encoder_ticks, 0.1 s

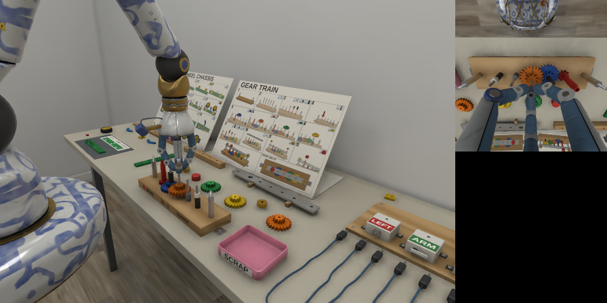R joints 13 21 20 125 -12 36 -44, 426 27 106, 0 0 -100, 51 86 0, 9, tips 0 -13 145, 11 6 145, -11 6 145. Torso joints 536. Base. Camera 65 -557 415, 62 69 -37, 74 -67 1
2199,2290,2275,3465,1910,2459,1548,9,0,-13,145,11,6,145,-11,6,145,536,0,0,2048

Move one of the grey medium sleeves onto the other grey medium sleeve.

2217,2268,2283,3453,1927,2493,1524,0,0,-8,143,3,2,140,-3,2,140,536,0,0,2048
